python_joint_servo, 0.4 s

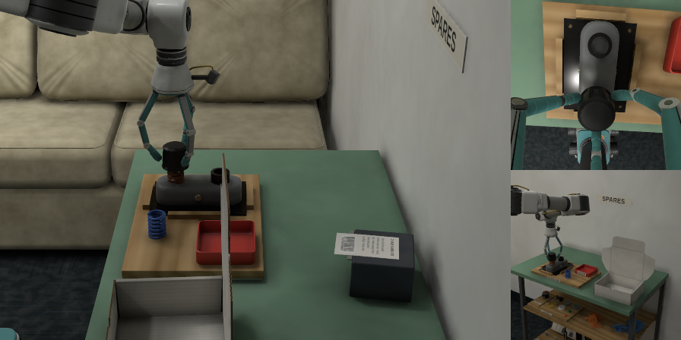R joints 82 23 -107 100 78 -72 -160, 540 -18 126, 0 -1 -100, -51 -86 1, 53, tips 0 -32 198, 31 16 199, -28 17 199. Torso joints 490. Base. Camera 557 -1605 862, 9 90 -44, 100 -9 1
arm.servo_j([1.430, 0.407, -1.874, 1.747, 1.366, -1.251, -2.789])
arm.gripper.move(0.053)
arm.move_thumb(0.000, -0.032, 0.198)
arm.move_index(0.031, 0.016, 0.199)
arm.move_middle(-0.028, 0.017, 0.199)
torso.move(0.490)
base.move(0.000, 0.000, 0.000)

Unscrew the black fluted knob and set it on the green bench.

arm.servo_j([1.386, 0.420, -1.814, 1.747, 1.331, -1.297, -1.903])
arm.gripper.move(0.064)
arm.move_thumb(0.000, -0.039, 0.199)
arm.move_index(0.033, 0.019, 0.199)
arm.move_middle(-0.033, 0.020, 0.200)
torso.move(0.488)
